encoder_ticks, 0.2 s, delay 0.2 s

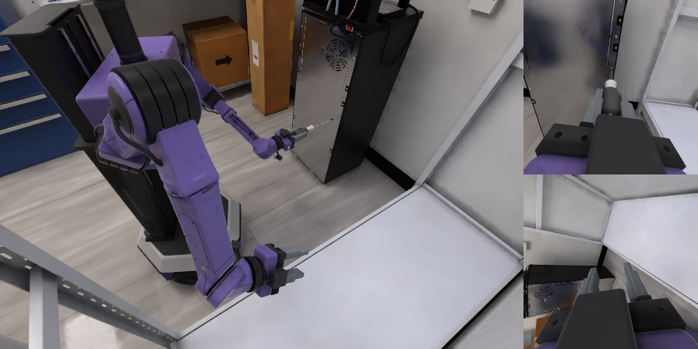R joints 145 25 -45 123 -100 76 57, 440 -445 720, 81 31 -50, -21 -64 -74, 47. L joints 17 25 122 80 -92 89 -99, 573 230 547, 89 46 0, 46 -89 -5, 29. Torso joints 524. Base. Camera 354 -671 1312, 2 65 -76, 100 -6 -3
3699,2331,1539,3450,912,2911,2697,47,2246,2335,3435,2961,1004,3063,923,29,524,0,0,2048

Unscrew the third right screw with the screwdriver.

3703,2328,1536,3452,910,2911,2700,47,2243,2336,3439,2967,1004,3061,917,20,526,0,0,2048
